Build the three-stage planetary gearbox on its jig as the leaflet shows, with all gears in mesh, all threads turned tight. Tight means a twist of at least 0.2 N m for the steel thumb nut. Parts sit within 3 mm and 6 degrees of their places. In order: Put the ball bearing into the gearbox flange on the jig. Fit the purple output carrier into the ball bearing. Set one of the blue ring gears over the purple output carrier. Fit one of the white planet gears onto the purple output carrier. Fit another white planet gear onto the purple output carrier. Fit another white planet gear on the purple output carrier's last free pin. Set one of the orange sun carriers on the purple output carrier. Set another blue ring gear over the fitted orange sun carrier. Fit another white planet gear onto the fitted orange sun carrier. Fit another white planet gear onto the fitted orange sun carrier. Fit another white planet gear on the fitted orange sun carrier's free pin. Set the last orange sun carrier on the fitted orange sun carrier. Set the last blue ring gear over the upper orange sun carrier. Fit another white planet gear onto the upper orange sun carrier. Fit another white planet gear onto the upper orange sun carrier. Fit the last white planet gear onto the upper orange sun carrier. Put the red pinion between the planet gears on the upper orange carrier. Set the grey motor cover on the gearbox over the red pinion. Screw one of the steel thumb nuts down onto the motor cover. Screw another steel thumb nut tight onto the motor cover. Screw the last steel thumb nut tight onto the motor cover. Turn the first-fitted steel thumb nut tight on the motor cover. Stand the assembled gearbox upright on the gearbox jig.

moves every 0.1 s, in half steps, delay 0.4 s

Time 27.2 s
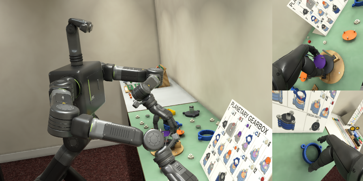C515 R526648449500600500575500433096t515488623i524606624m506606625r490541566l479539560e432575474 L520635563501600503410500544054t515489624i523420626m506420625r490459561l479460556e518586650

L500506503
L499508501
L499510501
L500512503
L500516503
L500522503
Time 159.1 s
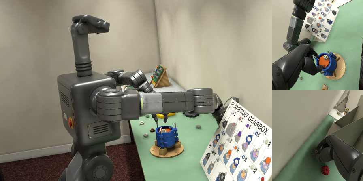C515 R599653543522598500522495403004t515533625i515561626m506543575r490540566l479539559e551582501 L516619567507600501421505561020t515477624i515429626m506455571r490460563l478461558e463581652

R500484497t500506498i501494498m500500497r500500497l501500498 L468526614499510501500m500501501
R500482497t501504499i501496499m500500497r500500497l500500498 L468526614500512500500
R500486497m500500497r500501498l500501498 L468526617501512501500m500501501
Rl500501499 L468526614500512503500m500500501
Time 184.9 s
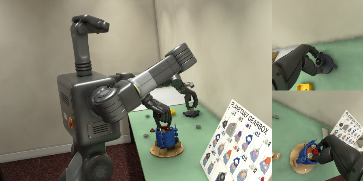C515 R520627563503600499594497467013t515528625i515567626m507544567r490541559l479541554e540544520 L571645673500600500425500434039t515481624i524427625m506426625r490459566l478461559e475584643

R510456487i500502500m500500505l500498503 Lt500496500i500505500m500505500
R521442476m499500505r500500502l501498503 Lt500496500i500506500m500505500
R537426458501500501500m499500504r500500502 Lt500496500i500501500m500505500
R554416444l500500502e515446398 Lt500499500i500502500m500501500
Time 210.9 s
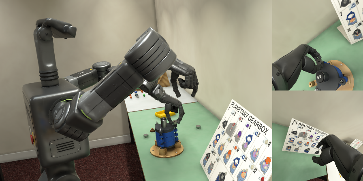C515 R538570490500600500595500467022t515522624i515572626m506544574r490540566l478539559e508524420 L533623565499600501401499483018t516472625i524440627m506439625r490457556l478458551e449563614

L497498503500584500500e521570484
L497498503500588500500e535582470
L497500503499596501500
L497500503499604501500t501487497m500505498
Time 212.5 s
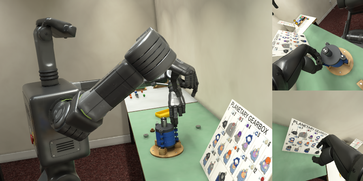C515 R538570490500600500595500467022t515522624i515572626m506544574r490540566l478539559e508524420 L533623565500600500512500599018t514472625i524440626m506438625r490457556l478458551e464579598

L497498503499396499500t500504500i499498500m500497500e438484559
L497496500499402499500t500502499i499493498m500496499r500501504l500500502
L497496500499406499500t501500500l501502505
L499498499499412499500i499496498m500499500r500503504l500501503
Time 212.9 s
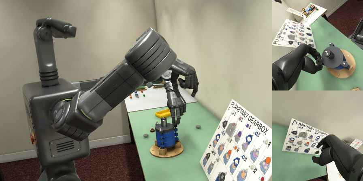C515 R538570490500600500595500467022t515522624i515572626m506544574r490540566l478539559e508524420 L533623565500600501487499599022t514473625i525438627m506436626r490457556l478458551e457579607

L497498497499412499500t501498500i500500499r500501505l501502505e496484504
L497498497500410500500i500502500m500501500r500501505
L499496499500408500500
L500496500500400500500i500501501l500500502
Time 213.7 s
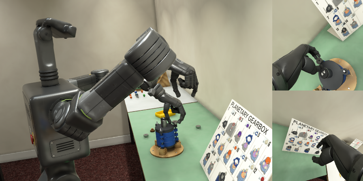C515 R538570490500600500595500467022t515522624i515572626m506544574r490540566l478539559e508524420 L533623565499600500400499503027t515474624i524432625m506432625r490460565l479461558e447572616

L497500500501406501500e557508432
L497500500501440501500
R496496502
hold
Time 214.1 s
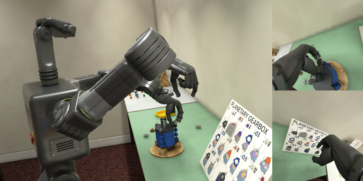C515 R538570490500600500594500467022t515522624i515572626m506544574r490540566l478539559e508524420 L533623565500600500426500433028t515475624i523432626m506432625r490460566l479461559e459572606

Lt500498500
hold
hold
hold
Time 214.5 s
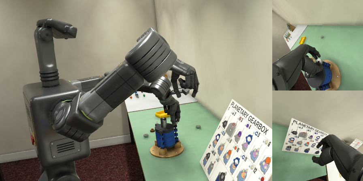C515 R538570490500600500594500467022t515522624i515572626m506544574r490540566l478539559e508525420 L533623565500600500462500407028t515475625i523432626m506432625r490460566l479461559e466573596

Lt500498499
hold
Lt499498499
hold
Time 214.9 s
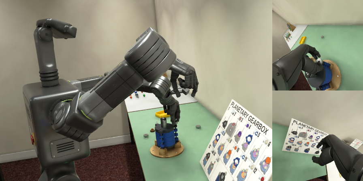C515 R538570490500600500595500467022t515522624i515572626m506544574r490540566l478539559e508525420 L533623565500600500462500407028t516475625i523432626m506432625r490460566l479461559e466573596

hold
Lt500501500i500505500m500505500
L497496500499504499500
L497496500499506499500i500506500m500505500
L497496500500510500500i500506500m500505500
L497498500500516500500i500506500m500505500
L497498500500524500500i500500499m500502500
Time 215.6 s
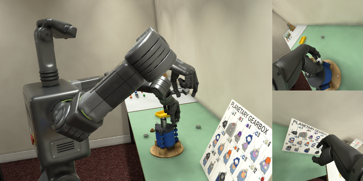C515 R538570490500600500595500467022t515522624i515572626m506544574r490540566l478539559e508525420 L533623565500600500462500407026t515475624i524434626m506434625r490460566l479461559e466573596

L496498499500546500500t500496500i499503499m500501499
L497498497500568500500t500491498i499505498m500503498r500500498l500500498e461492546
L497498500499588499500m500503498r500500497
L497498500499600499500t500494499l501500497
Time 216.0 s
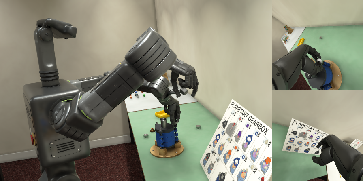C515 R538570490500600500595500467022t515522624i515572626m506544574r490540566l478539559e508525420 L533623565500600500454500411022t515476624i524439626m506439626r490460566l479461559e465573598

L497498500499608499500t500493499i499506498r500500497e439500558
L497498497500608500500i499507498m500504499r500500497l501499498
L496498499499600499500t501491498m500505498l500500498e455496535
L496496499499592499500i499508498r500500497l500500498
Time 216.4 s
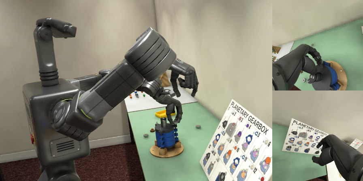C515 R538570490500600500595500467022t515522624i515572626m506544574r490540566l478539559e508524419 L533623565500600500417500444019t515473624i524438626m506439625r490460563l479461558e458572606

L496498499499586499500l500500498
L497498500499588501500r500499497l500499498
L497500500499588501500
L497500500500590500500
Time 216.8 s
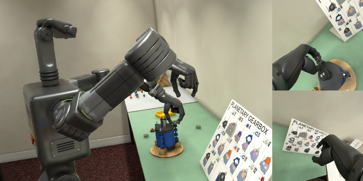C515 R538570490500600500595500467022t515522624i515572626m506544574r490540566l478539559e508524419 L533623565500600500401500512019t515473624i524438626m506439625r491460560l479460555e447572616

L497500500500592500500r499499499l500499498
L496498502500598500500t500493498m500504498
L494498500500604500500r499499499
L494498500500600500500i498507498m500503499r500499499
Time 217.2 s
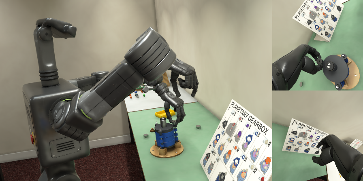C515 R538570490500600500594500467022t515522624i515572626m506544574r490540566l478539559e508524419 L533623565500600500426500567019t516473624i524438626m506440625r491459557l479459553e446575617

L496498502500592500500t501494499
L496498502500562500500t501495499i499506498r500499499
L496498502500528500500r500499500
Lm500502499
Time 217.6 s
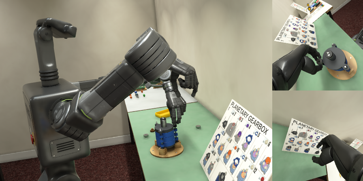C515 R538570490500600500594500467022t515522624i515572626m506544574r490540566l478539559e508524419 L533623564500600500476500597019t515473624i524438626m506439625r490458557l478459551e456580607

Lt501493498
Lt501492498m500503499
L497498503501496499500t501495499i499504499m500502499
L497498503500482500500t500499500i500501500m500501500
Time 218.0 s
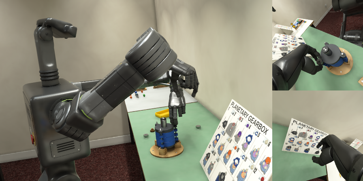C515 R538570490500600500594500467022t515522624i515572626m506544574r490540566l478539559e508524419 L533623564500600499521501598019t515474624i524439626m506440625r490457556l478458551e466578596

L497498503500458500500t500501500i500499500m500499500e467502543
L496498504500422500500t500502500i500499500m500499500
L496498504501398499500t501502500i500498500m500498500
L497498503500390500500t501503500i500498499m500498499
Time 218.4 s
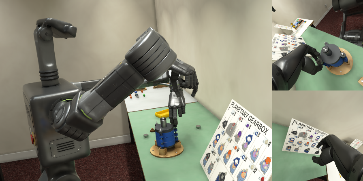C515 R538570490500600500595500467022t515522624i515572626m506544574r490540566l478539559e508524420 L533623564500600500519500598019t515473624i524438626m506439625r490457556l478458551e466578596

L499496501499394499500t500501500e436480558
L500496500499402499500t500499500
L499496499499410499500t500498500i499499500
L497498497499414499500
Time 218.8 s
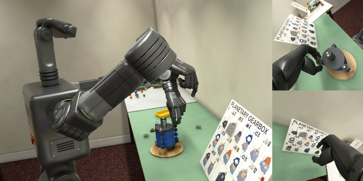C515 R537570490500600500595500467022t515522624i515572626m506544574r490540566l478539559e508524420 L533623565500600501466499594025t515475624i525436626m507435626r490457556l478458551e456580608

L497496497500414497500i500500501e494484506
L499496499499412499500
L499498499499408499500i500499500m500499500r500501501l500501501
L499498501500398500500
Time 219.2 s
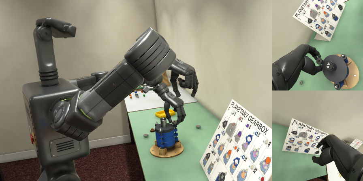C515 R538570490500600500594500467022t515522624i515572626m506544574r490540566l478539559e508524419 L533623565499600501415499553025t515475624i524434625m507435625r490457556l478458551e446575616

L499498499500390500500
L497498497500384500500e568494438
L497498497501386499500
L499498499501394501500
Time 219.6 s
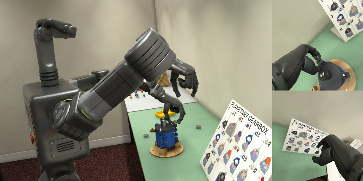C515 R538570490500600500595500467022t515522624i515572626m506544574r490540566l478539559e508524420 L533623565500600500400500494024t514474624i524434626m507435624r490458557l478459551e447572616

L497500500501414501500
L497498500501450501500e529500461
hold
hold
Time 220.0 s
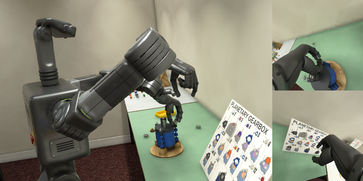C515 R538570490500600500594500467022t515522624i515572626m506544574r490540566l478539559e508524420 L533623565501600500434500425026t515475624i524433626m507434625r490458557l478459552e459572605

hold
L497500500499502501500t500500501i500502500m500500501r500501505l501501504
L497500500499504501500i500506500m500504501r500502509l501502508
L497498500500508500500l501501507
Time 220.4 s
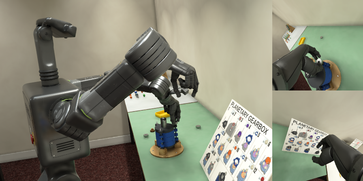C515 R538570490500600500594500467022t515522624i515572626m506544574r490540566l478539559e508524420 L533623565501600500460501408026t515475624i524433626m507434625r490458557l478459552e466573597

L496498502500510500500i500506500m500505500
L496498502500516500500i500502500
L497498500500524500500t500493499i499503499m500502499
L499498499500546500500t501489497i499504498m499503498r500500497l500500498
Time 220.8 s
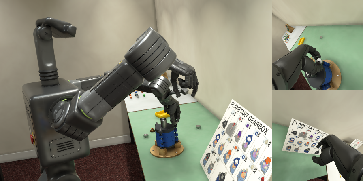C515 R538570490500600500595500467022t515522624i515572626m506544574r490540566l478539559e508524420 L533623565500600500458500409024t515475625i524436626m507436626r490460564l479461557e465573597

L499498499499568499500
L497498500499588499500t500491498r500500497l501500497e446494559
L497496500499602499500i499505499m500503499r500500497l501499497
L497496500499608499500t500493499r500500497
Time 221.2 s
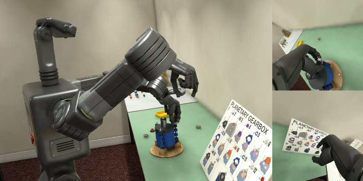C515 R538570490500600500595500467022t515522624i515572626m506544574r490540566l478539559e508524420 L533623565499600500446500416020t515474625i524438626m507438625r490460566l479461559e464572599

L497498500499606499500t500492498i499506498m500504498r500500497l500500498e443502548
L497498500499600499500t500491498i499507498m500505498r500500497l500500498e461490532
L497496500499592499500t500489497i499508498l500500498
L497496500499588499500t499490497r500499497l500499498
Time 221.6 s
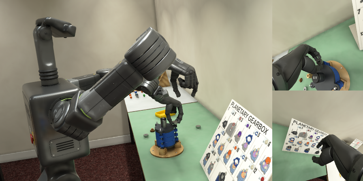C515 R538570490500600500595500467022t515522624i515572626m506544574r490540566l478539559e508524419 L533623565499600500406499465019t516472624i524438626m506438625r490460562l479460556e454572610

L497496500500586500500l500499498
L497496500500584500500
L497498500500588500500e528520477
L497498500499594499500t500491498i498506498r499499499l500499499
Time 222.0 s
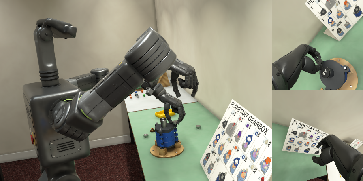C515 R538570490500600500595500467022t515522624i515572626m506544574r490540566l478539559e508524419 L533623565500600500405500532019t516472624i524438626m506439625r490460559l479460553e446571617

L497498500499598499500t500493499m500504499
L497498500500604500500t500491498r499498499
L497496500501602499500t500492498i499506498e576494421
L496496502501594499500t500493498
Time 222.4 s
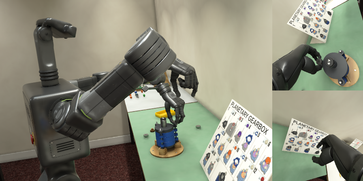C515 R538570490500600500594500467022t515522624i515572626m506544574r490540566l478539559e508524419 L533623565499600500440499580019t515472624i524438626m506439625r491459557l479459552e448576615

L496496502501566499500t500492498
L496496502500532500500t500491498i499507498
Lt500492498i499505498m501503498
hold
